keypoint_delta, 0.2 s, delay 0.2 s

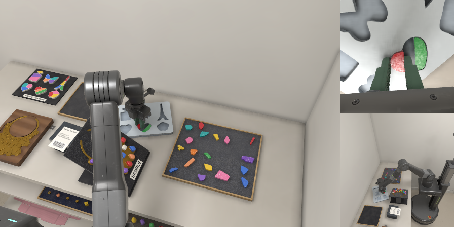R -155 1058 925, 0 100 -1, 79 -1 -61, 20. Base. Camera 1084, -1 73 68, 100 2 0

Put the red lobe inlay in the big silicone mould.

R500500499488500511512500492 B500500500
